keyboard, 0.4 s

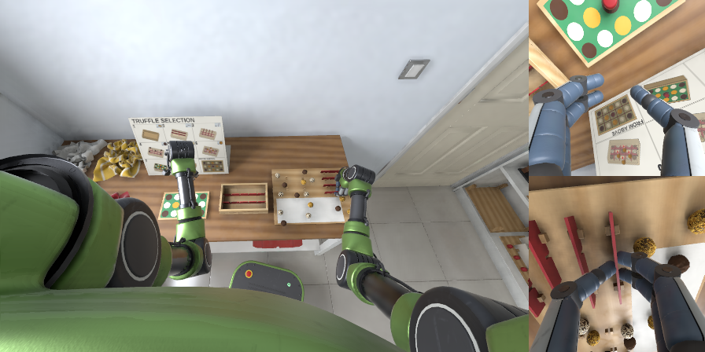R 359 875 410, 0 99 -11, 2 -11 -99, 0, tips 0 -8 145, 12 7 146, -12 7 147. L -339 767 446, 0 100 0, -80 0 60, 32, tips 0 25 145, 12 -24 146, -12 -24 147. Base. Camera 1709, 0 87 49, 100 0 0

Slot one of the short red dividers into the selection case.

R> a1 r18
